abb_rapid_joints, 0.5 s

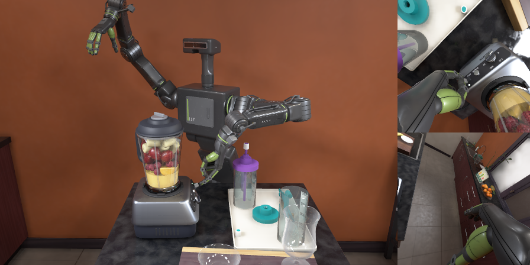R joints -24 147 76 59 110 -104 25, 431 -257 1502, 0 0 -100, 100 0 0, 96, tips 15 -12 123, 21 106 124, 4 106 125, -13 107 122, -28 104 102. L joints 119 68 -116 101 119 -62 145, 510 252 1113, 45 -82 -36, 19 -30 93, 0, tips 33 -78 95, 27 -110 121, 5 -40 64, -10 -38 59, -22 -38 54. Torso joints 471. Base. Camera 1401 867 1604, -79 -53 -31, -55 83 -1
T_ROB_R: MoveAbsJ [-24.2,146.7,75.7,59.2,109.6,-103.9,25.4], vmax, fine, tool0;
T_ROB_R: g_MoveTo 96.0;
T_ROB_R: Set_thumb [14.9,-12.0,123.1];
T_ROB_R: Set_index [21.1,105.6,124.2];
T_ROB_R: Set_middle [3.9,106.3,125.3];
T_ROB_R: Set_ring [-12.5,106.7,121.6];
T_ROB_R: Set_little [-28.2,104.3,102.2];
T_ROB_L: MoveAbsJ [118.5,67.6,-116.1,101.1,119.0,-61.7,145.4], vmax, fine, tool0;
T_ROB_L: g_MoveTo 0.0;
T_ROB_L: Set_thumb [32.7,-77.7,94.8];
T_ROB_L: Set_index [26.6,-110.4,121.5];
T_ROB_L: Set_middle [5.1,-40.4,64.4];
T_ROB_L: Set_ring [-9.9,-37.8,58.6];
T_ROB_L: Set_little [-22.2,-37.8,54.5];
Set_torso [471.0];
Set_base [0.0,0.0,0.0];

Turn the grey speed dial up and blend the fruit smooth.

T_ROB_R: MoveAbsJ [-24.5,146.9,75.7,58.8,109.5,-103.8,25.2], vmax, fine, tool0;
T_ROB_L: MoveAbsJ [121.7,71.2,-115.6,100.1,120.5,-67.3,143.3], vmax, fine, tool0;
T_ROB_L: Set_thumb [32.9,-78.1,95.3];
T_ROB_L: Set_index [27.8,-109.6,121.9];
T_ROB_L: Set_middle [5.0,-40.5,65.2];
T_ROB_L: Set_ring [-9.9,-37.8,58.4];
T_ROB_L: Set_little [-22.1,-37.8,54.5];
Set_base [-0.1,0.1,0.0];
